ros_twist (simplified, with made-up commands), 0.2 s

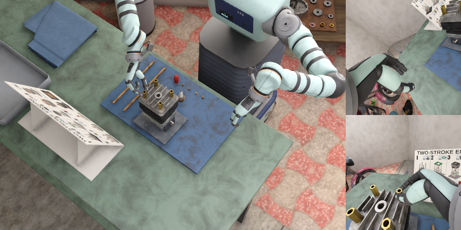R 639 -48 241, 9 77 -64, 99 -11 0, 1, tips 13 29 104, 14 49 105, 6 37 58. L 538 306 286, 0 1 -100, -99 17 0, 34, tips 13 -16 104, 17 -63 105, 4 -63 105. Base. Camera 1276 623 1719, -37 -31 -87, -62 79 -2

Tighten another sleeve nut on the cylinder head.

right_twist: {linear: {x: -0.005, y: -0.002, z: -0.004}, angular: {x: -0.03, y: 0.04, z: -0.17}}
right_gripper: {position: 0.000}
right_thumb: {thumb_x: 0.000, thumb_y: 0.000, thumb_z: 0.000}
right_index: {index_x: 0.000, index_y: 0.000, index_z: 0.000}
right_middle: {middle_x: 0.000, middle_y: 0.000, middle_z: -0.008}
left_twist: {linear: {x: 0.000, y: 0.000, z: 0.000}, angular: {x: 0.00, y: 0.00, z: 0.00}}
left_gripper: {position: 0.034}
left_thumb: {thumb_x: 0.000, thumb_y: 0.000, thumb_z: 0.000}
left_index: {index_x: 0.000, index_y: 0.000, index_z: 0.000}
left_middle: {middle_x: 0.000, middle_y: 0.000, middle_z: 0.000}
cmd_vel: {linear: {x: 0.000, y: 0.000}, angular: {z: 0.00}}
